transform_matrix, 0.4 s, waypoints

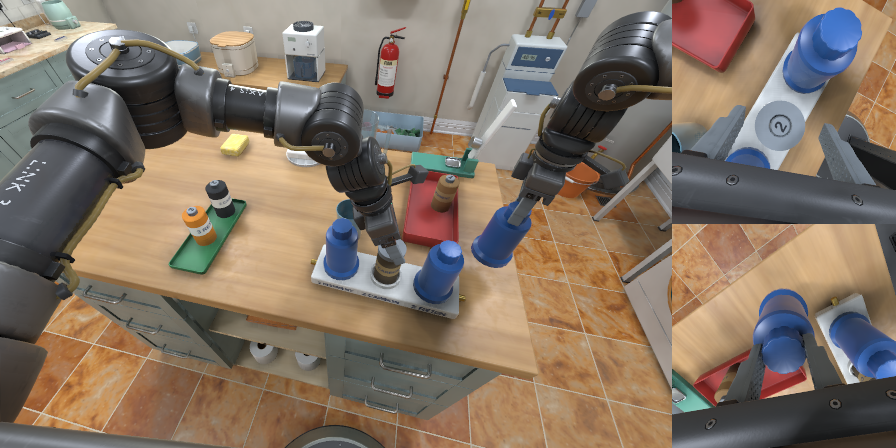R 555 -318 217, 0 0 -100, -89 45 0, 41. L 497 -80 172, 6 -42 -91, -99 -13 0, 80. Base. Head 5 49. Camera 128 6 635, 65 6 -75, 9 -100 0
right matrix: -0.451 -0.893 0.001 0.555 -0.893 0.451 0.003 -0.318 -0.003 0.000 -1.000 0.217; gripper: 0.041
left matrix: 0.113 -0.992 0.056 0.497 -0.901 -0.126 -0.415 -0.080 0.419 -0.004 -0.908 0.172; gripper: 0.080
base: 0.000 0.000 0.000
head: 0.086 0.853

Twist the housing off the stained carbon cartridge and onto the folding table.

right matrix: -0.452 -0.892 0.002 0.555 -0.892 0.452 0.005 -0.317 -0.005 0.000 -1.000 0.149; gripper: 0.030
left matrix: 0.123 -0.991 0.057 0.496 -0.898 -0.135 -0.418 -0.079 0.422 0.000 -0.907 0.172
base: 0.000 0.000 0.001
